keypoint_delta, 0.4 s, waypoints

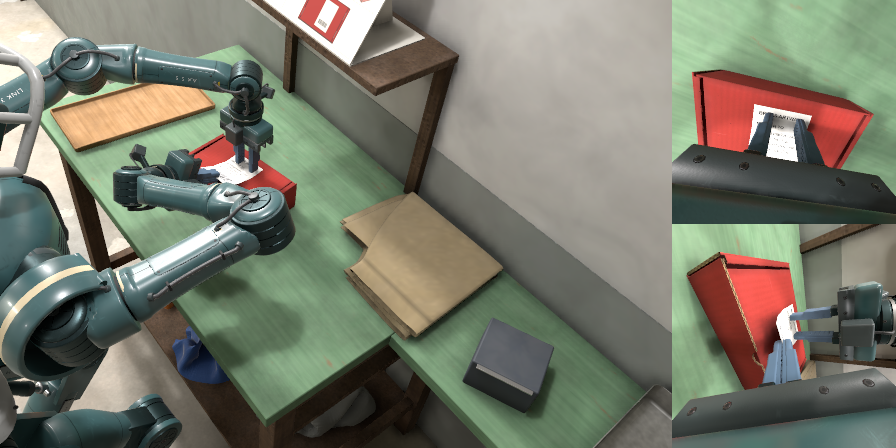R -163 882 944, 57 45 69, 29 -89 34, 0. L -98 897 1013, 1 100 1, 77 0 -64, 30. Base. Camera 1780, 8 72 68, 99 -11 0

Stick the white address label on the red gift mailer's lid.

R498498496497510496503490504 L501506502498500500498500500 B500500500
